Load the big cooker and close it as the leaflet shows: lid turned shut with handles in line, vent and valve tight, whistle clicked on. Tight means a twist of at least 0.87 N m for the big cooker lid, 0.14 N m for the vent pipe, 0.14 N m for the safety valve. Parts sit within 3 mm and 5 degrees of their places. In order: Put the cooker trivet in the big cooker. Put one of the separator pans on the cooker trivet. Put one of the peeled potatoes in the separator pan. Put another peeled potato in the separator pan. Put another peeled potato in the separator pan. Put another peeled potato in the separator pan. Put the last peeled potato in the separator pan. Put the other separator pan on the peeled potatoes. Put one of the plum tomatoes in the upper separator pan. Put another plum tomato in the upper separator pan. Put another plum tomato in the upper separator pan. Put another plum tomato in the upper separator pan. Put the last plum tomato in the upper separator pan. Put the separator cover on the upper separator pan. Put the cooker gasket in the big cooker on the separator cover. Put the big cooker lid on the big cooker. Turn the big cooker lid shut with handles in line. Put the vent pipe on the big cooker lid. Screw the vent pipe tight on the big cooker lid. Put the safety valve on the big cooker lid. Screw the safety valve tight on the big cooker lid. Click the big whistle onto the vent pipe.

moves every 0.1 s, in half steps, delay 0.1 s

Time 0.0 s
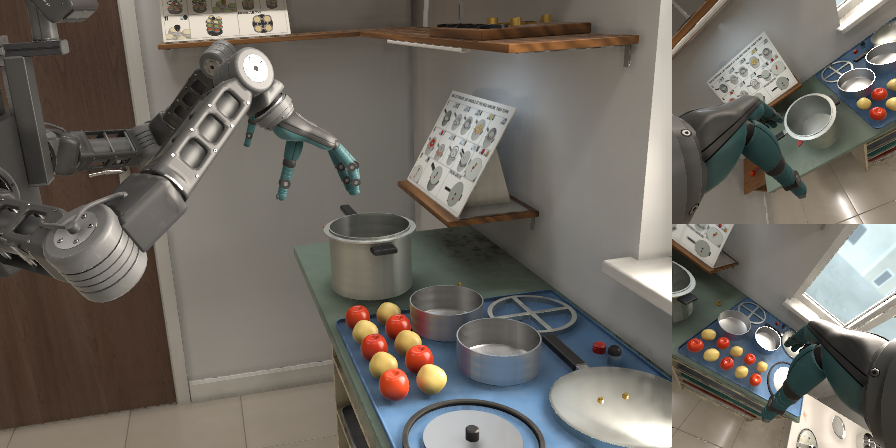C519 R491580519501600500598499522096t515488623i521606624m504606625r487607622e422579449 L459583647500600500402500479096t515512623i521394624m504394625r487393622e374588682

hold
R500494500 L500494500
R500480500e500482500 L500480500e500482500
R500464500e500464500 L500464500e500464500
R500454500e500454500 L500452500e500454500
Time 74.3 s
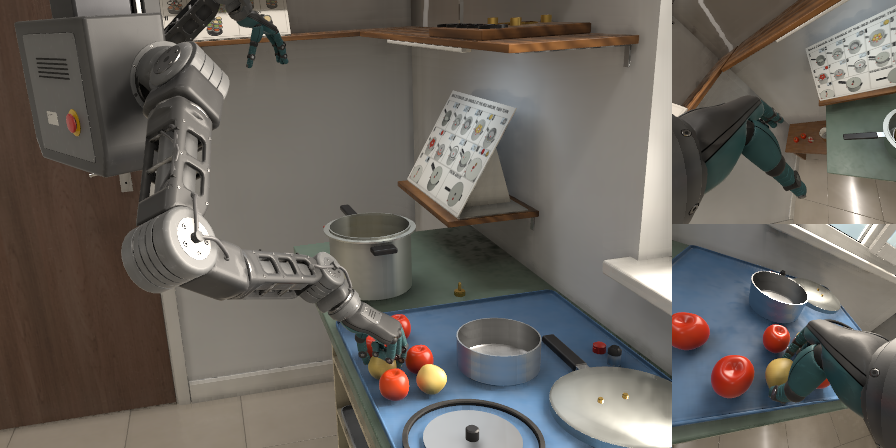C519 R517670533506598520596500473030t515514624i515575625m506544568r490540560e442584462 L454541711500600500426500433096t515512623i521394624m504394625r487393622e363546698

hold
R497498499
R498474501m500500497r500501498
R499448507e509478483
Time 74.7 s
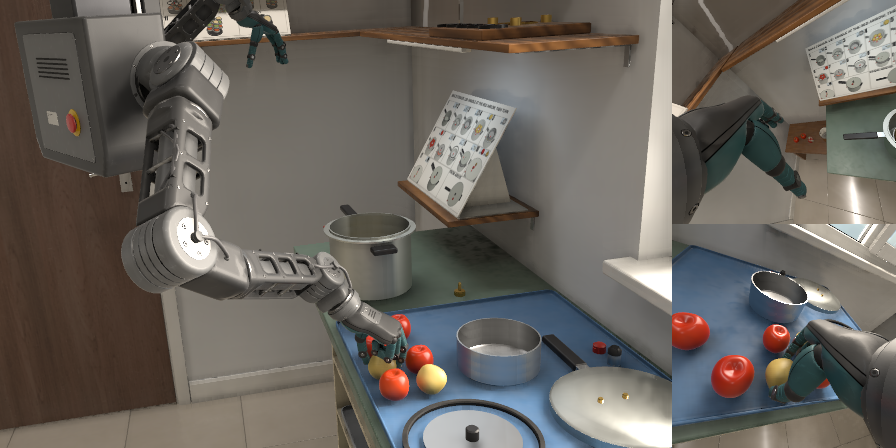C519 R517670533505598520596500473030t515514624i515575625m507544565r490541557e442583462 L454541712500600500426500433096t515512623i521394624m504394625r487393622e363546698

R502426524500492500500e521472481
R499416547500484500500e535474485
R497416564500478500500e548480491
R498422574500474500500e557488500
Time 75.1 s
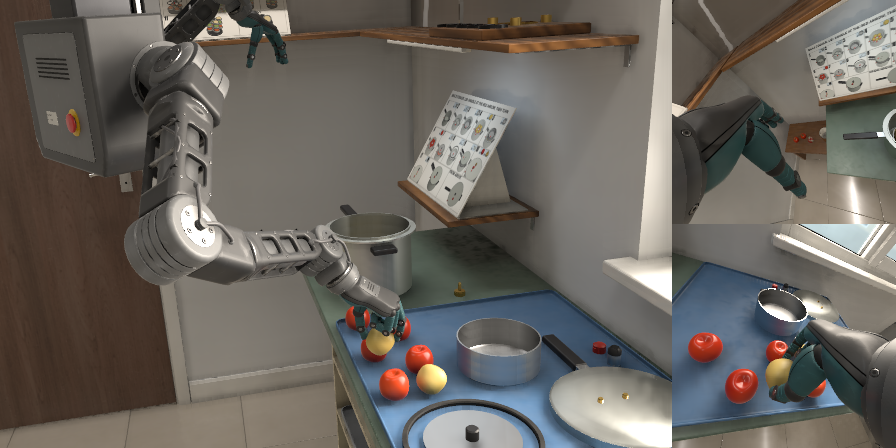C519 R517656538504598520598500478030t515514624i515575625m507544563r490542556e446579459 L453541711500600500426500433096t515512623i521394624m504394625r487393622e363546698

R498430582500472500500e562500513
R497438589500472500500e571508524
R499450595500474500500
R499460599500474500500
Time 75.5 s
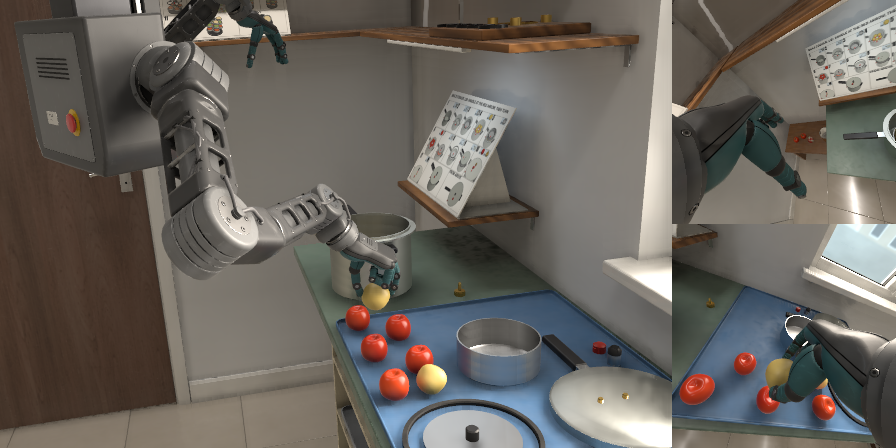C519 R516639558500598520600500500030t515514624i515575625m507544563r490542556e463580463 L453541711499600500426500433096t515512623i521394624m504394625r487393622e363546698

R496468603501472502500
R496470603501472502500
R497470605500474500500
R498470607500474500500
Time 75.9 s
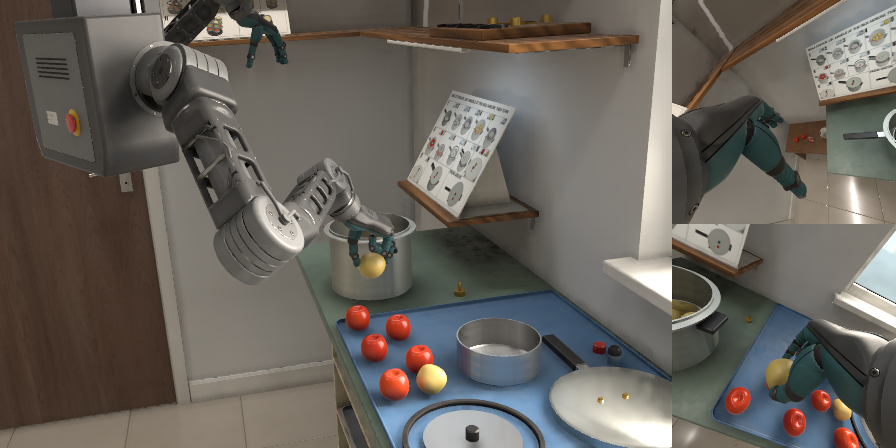C519 R515632580496598520598500520030t515514624i515575625m507544563r490542556e475589478 L454541711499600500426500433096t515512623i521394624m504394625r487393622e363546698

R498470607501472502500
R497472605501472502500
R497472605502474499500
R497472608502474499500e535518595
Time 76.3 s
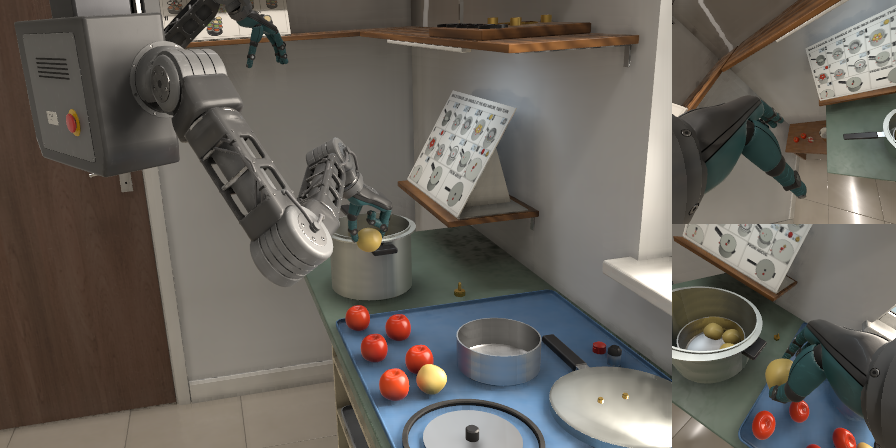C519 R514626603492598518592501540030t515514624i515575625m507544563r490542556e484597498 L454541711499600500426500433096t515512623i521394624m504394625r487393622e363546698

R498478607501474502500
R498488607501472502500
R496500606502472499500
R497512605502474499500
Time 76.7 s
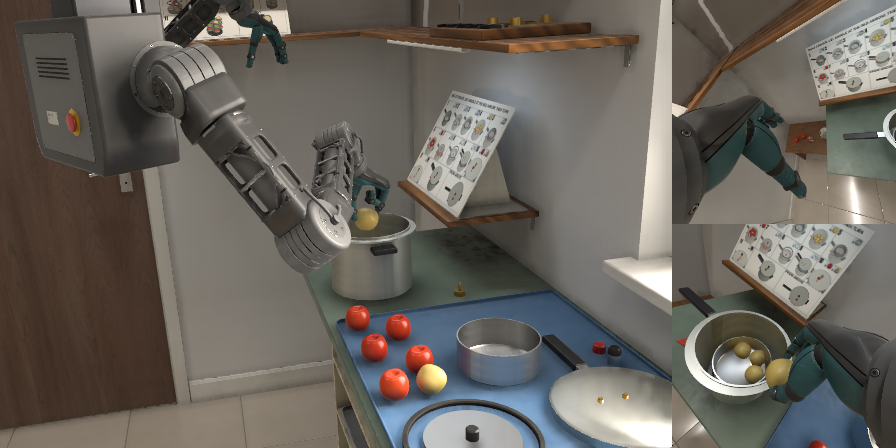C519 R513622627488598516582501558030t515514624i515575625m507544563r490542556e489599519 L454541711499600500426500433096t515512623i521394624m504394625r487393622e363546698

R498524602503476501500
R497534596503476501500
R493552577500482500500
R493570557500488500500
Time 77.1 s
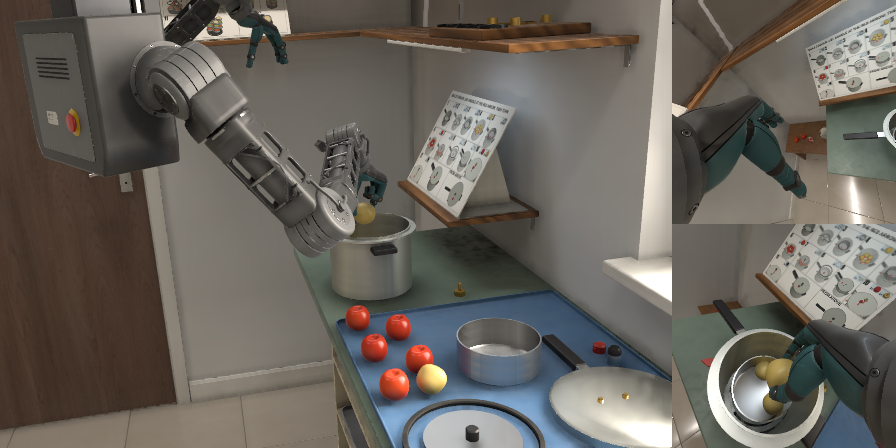C519 R512628648485598514570501572030t515514624i515575625m507544563r490542556e490599536 L454541712499600500426500433096t515512623i521394624m504394625r487393622e363546698

R491588533502494499500
R490598515
R491586505
R494562501
